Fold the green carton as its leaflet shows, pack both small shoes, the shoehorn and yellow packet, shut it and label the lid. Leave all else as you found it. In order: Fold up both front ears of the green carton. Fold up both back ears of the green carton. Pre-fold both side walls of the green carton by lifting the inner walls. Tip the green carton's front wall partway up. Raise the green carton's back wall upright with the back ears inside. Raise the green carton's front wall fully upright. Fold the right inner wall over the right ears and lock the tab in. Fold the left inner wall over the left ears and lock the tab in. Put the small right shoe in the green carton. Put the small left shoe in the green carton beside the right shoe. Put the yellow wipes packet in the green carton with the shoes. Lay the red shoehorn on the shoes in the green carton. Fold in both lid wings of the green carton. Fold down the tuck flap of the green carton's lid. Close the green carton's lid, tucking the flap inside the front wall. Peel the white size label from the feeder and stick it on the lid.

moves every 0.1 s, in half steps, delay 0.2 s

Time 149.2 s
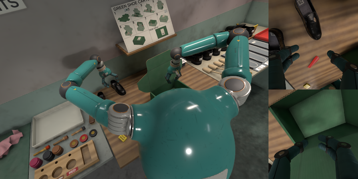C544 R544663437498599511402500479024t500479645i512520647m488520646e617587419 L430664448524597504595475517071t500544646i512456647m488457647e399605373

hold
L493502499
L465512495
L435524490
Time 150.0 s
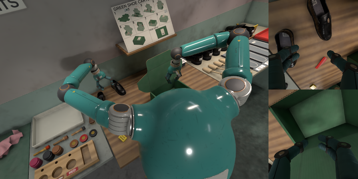C544 R544663437498599511402500479024t500479645i512520647m488520646e617587419 L413670445525597504595475517071t500544646i512456647m488457647e396607368

L415532487
L430524488
L460514493
hold
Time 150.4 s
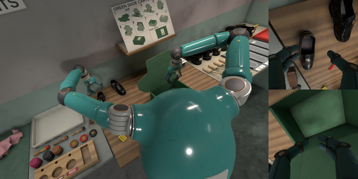C544 R544663437498599511402500479024t500479645i512520647m488520646e617587419 L394677442525597504595475517071t500544646i512456647m488457647e396611367

L501500502
hold
L500504500501498502500
L505528496500494500500
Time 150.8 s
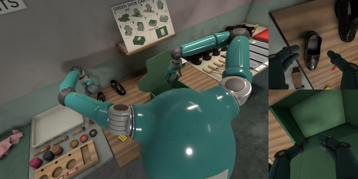C544 R544663437498599511402500479024t500479645i512520647m488520646e617587419 L392677441524597504595475517071t500544646i512456647m488457647e396611367

L512552493500490500500
L516564496
L513558501
L512550504
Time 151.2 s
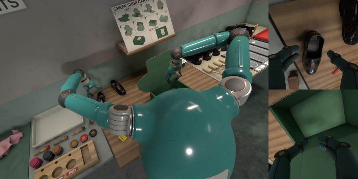C544 R544663437498599511402500479024t500479645i512520647m488520646e617587419 L394687441524597505595476521071t500544646i512456647m488457647e395615366

L510538503
L504520500
L502508499
hold
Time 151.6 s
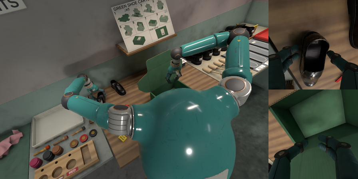C544 R544663437498599511402500479024t500479645i512520647m488520646e617587419 L396695441524597505595476521071t500544646i512456647m488457647e396619367

L500500500
hold
hold
L500498500
L500496500
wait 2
